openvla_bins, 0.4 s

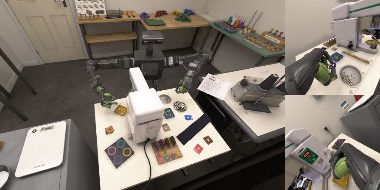R -174 54 838, 94 34 -3, -27 70 -66, 0, tips 21 44 80, 17 48 125, 6 44 74, -10 40 66, -22 39 60. L 247 -22 938, -52 69 50, 10 -53 84, 6, tips 17 -31 107, 19 -61 108, 6 -44 69, -10 -41 61, -21 -40 55. Base. Camera 1515, 4 -68 -73

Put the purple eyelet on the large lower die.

128 128 128 128 128 128 0 128 128 128 128 128 128 128 128 128 128 128 128 128 128 128 58 115 132 140 79 131 9 128 128 128 128 128 128 128 128 128 128 128 128 128 128 128 128 128 128
